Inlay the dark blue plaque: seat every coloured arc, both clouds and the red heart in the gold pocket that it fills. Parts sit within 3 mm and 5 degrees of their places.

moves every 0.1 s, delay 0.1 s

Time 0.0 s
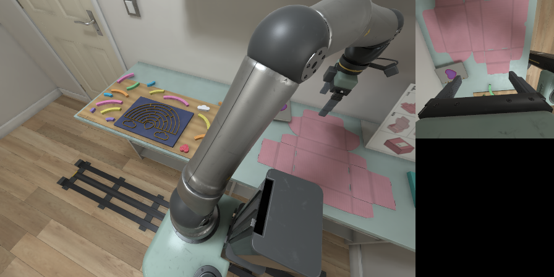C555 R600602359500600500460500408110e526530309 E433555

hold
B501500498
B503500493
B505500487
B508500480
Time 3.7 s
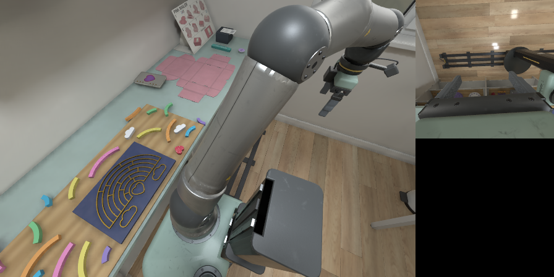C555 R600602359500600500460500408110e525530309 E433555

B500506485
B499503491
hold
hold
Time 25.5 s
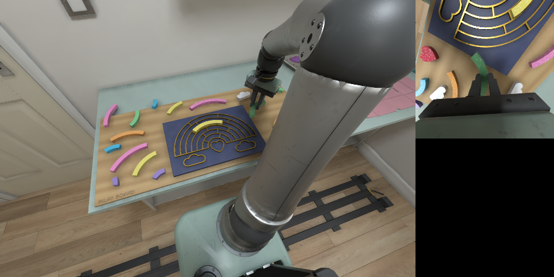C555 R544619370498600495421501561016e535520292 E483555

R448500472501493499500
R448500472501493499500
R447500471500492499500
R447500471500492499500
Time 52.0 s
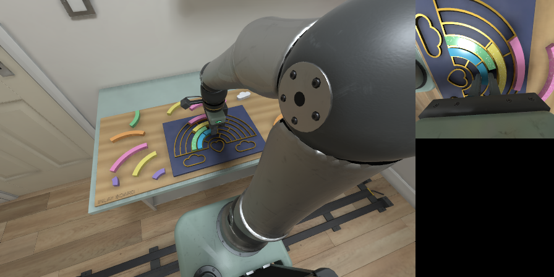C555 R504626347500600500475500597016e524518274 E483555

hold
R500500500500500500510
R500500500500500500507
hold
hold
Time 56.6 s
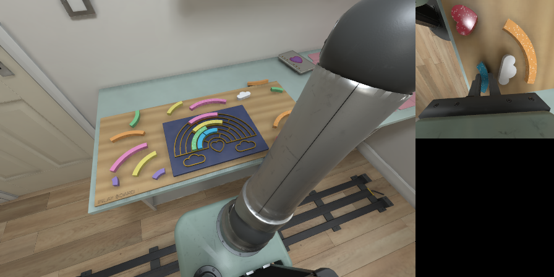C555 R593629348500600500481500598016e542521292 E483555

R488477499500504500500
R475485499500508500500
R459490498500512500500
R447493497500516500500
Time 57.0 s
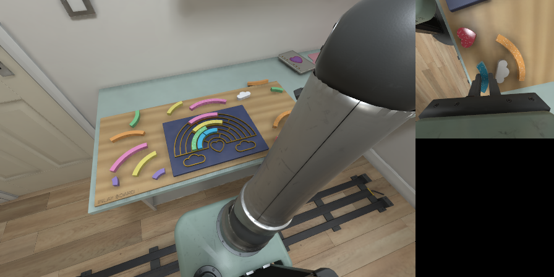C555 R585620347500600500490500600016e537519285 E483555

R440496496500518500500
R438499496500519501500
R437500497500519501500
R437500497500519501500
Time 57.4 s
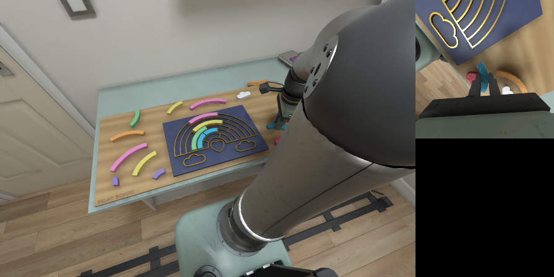C555 R559618346501600500518500598016e529518273 E483555

R436501496500519501500
R438502496500519501500
R444502497500517501500
R453502498500514501500
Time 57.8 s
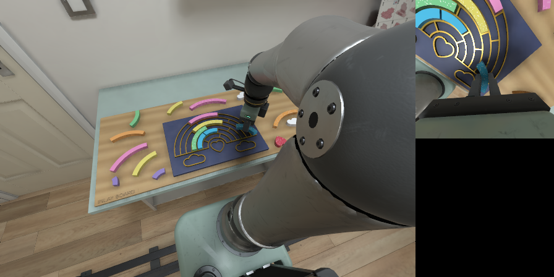C555 R531619345501600500545499589016e525518265 E483555

R467502498500510501500
R480502499500507501500
R491501500
hold
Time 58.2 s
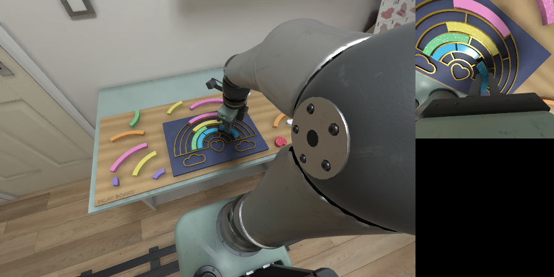C555 R518620344500600500557499582016e524518264 E483555

hold
hold
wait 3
R498507501500501500500
R497514501
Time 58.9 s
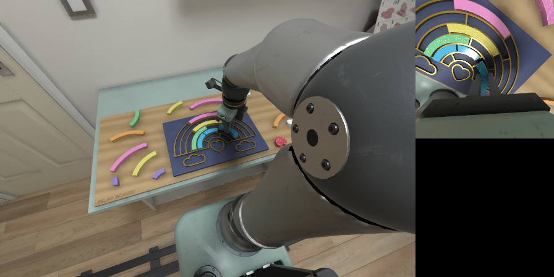C555 R518620344500600500557500582016e524518264 E483555

R498513501500501500500
R499509500
R500506500
R500504500
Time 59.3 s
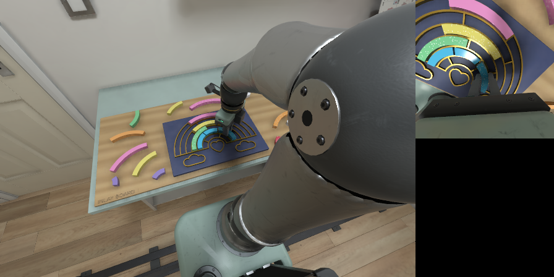C555 R517625344500600500559500581016e524518268 E483555

R500502500
hold
hold
R500501500500500500510
R500501500500500500507
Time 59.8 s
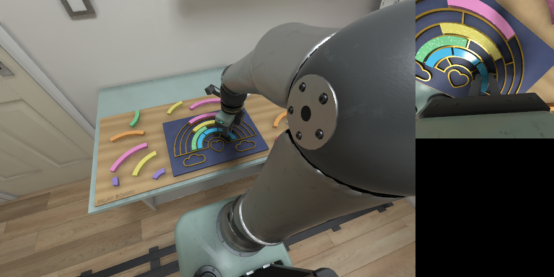C555 R517626344500600500559500581016e524517269 E483555

hold
hold
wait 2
R500489500
R498480499500499500515
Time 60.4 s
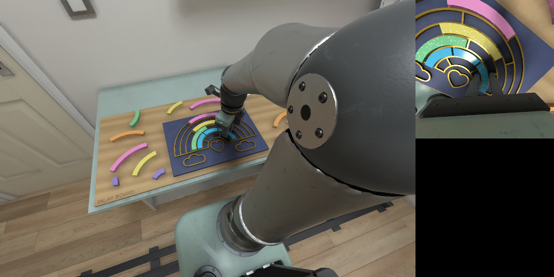C555 R517626344500600500559500581023e524517269 E483555

R488482495500493500500
R476489491499485500500
R461493486500476500500
R450495482500469500500
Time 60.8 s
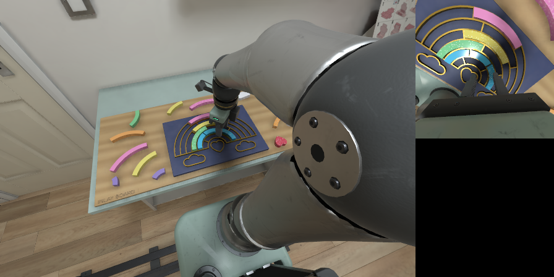C555 R510619341500600500545500589038e524518263 E483555

R443498479500465500500
R441500478500464500500
R440500477500463500500
R439500477499463501500
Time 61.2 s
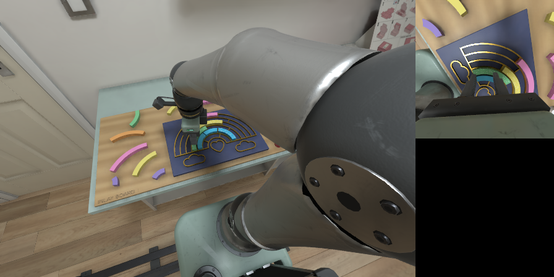C555 R484618332501600501492499600038e524518261 E483555

R439502477499463501500
R440503478500464501500
R446504481500468501500
R455505484499473500500
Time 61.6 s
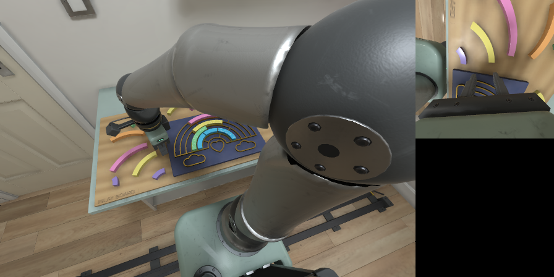C555 R458618322500600501440500580038e521518270 E483555

R469506489499481500500
R480505493500488501500
R491503497500494501500
hold
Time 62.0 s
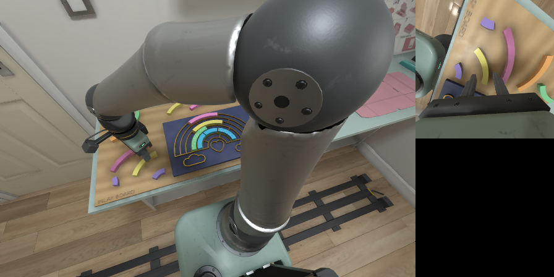C555 R446621318500600500422500562038e516519280 E483555

R500500500
hold
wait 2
R500510500
R500519500500501500500
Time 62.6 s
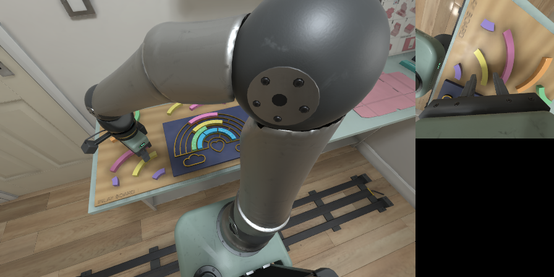C555 R445621318500600500421500562038e516519281 E483555

R499519500
R500513500
R500508500
R500504500
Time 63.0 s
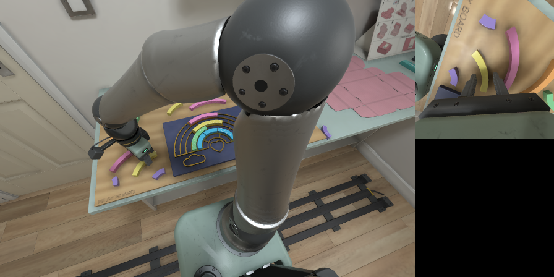C555 R445628318500600500422500562038e513520285 E483555

hold
hold
R500500500500500500462
hold
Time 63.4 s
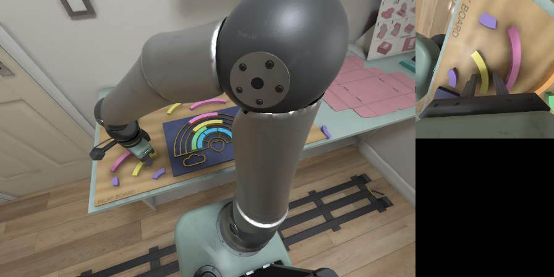C555 R445629318500600500422500562038e513520286 E483555

hold
hold
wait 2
R500487500
R502476501500501500500
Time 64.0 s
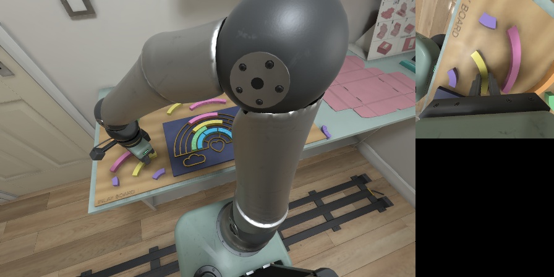C555 R445629318500600500422500562015e513520286 E483555

R511477504500507500500
R523485509500514500500
R538490514500522500500
R549493518500529500500
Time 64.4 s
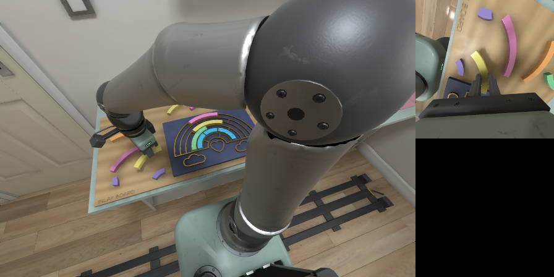C555 R453620321500600500432500574015e518518277 E483555

R555496521500533500500
R558499522500535499500
R559500522500536499500
R558500522500535499500e500501485
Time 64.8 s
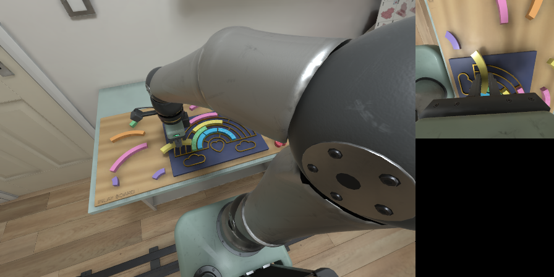C555 R478618330499600500478500598015e523518265 E483555

R559500522500535499500e497501491
R559500522500536499500e498500498
R559501522500535499500
R558502522500534499500
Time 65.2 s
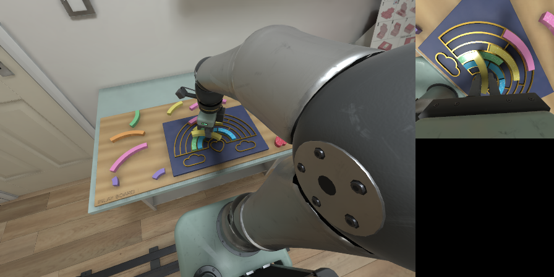C555 R504618339499600500532501595015e523518261 E483555

R552502520501531499500
R543502517501526499500
R530502512500518499500
R519503507500511499500
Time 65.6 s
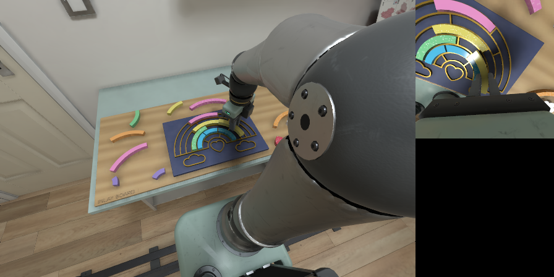C555 R525619347500600500569500572015e524518266 E483555

R509501504
R502500502500501500500
hold
hold
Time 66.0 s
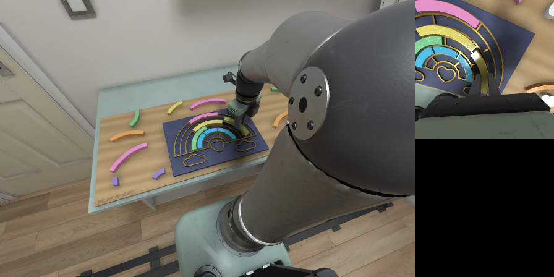C555 R528620348500600500574500567015e524517269 E483555

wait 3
R498507501
R497513502
R498512502
R499509500
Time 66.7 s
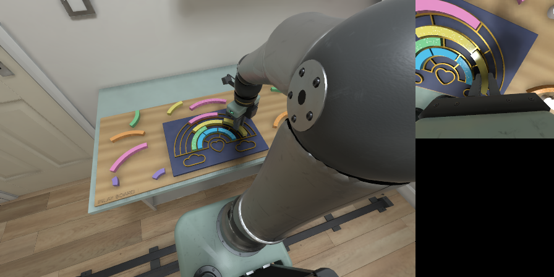C555 R528623349500600500574500567015e525517271 E483555

R500507500
R500504500
R500502500
hold
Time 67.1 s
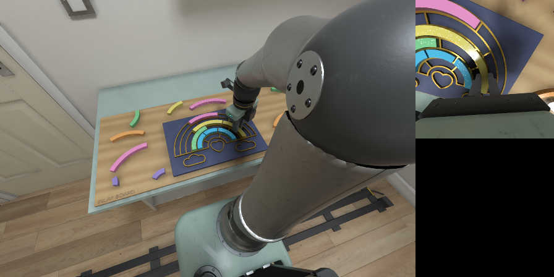C555 R527626349500600500574500567015e525518273 E483555

hold
R500501500500500500510
R500501500500500500508
hold
hold
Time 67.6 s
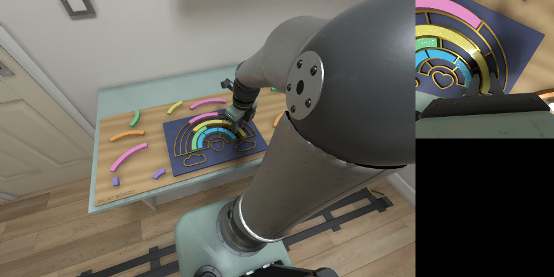C555 R527626349500600500574500567023e525518273 E483555

hold
hold
R500489500
R499479501500499500515
